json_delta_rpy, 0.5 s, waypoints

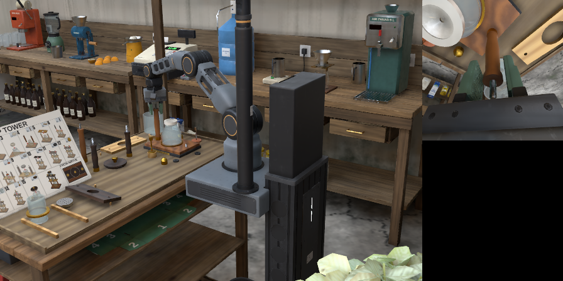R 630 -155 176, 1 1 -100, 65 76 1, 33. Base. Camera -904 1451 833, 57 -75 -34, -80 -60 -4

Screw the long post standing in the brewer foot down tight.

{"arm": {"position": {"x": 0.7, "y": -0.5, "z": -0.1}, "rotation": {"roll": 0.0, "pitch": 0.0, "yaw": -15.5}, "grip": 0.00}}
